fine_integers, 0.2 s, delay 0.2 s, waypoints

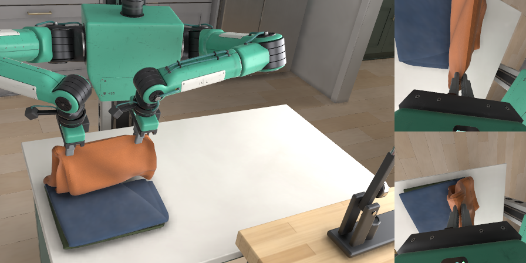R 502 -242 194, -29 -5 -96, -94 -16 29, 8. L 469 -50 194, -30 -5 -95, -94 -16 30, 7. Base. Camera 1495 -276 885, -79 31 -53, 30 95 12
50203,-24246,19389,22160,-18677,-2759,761,46857,-4971,19433,22076,-18666,-2845,693,0,0,0

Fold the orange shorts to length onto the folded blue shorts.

52755,-23897,18524,22179,-18712,-2678,492,49393,-4556,18455,22103,-18693,-2811,566,0,-24,-2
